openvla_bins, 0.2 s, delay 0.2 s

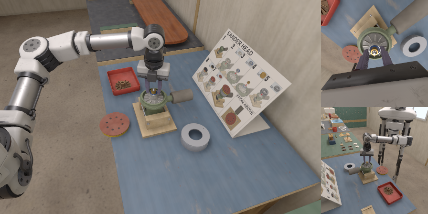R -27 -67 813, -3 68 73, 99 13 -8, 34. Base. Camera 1512, 3 -69 -73

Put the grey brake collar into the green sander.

133 119 113 128 128 128 78 128 128 128
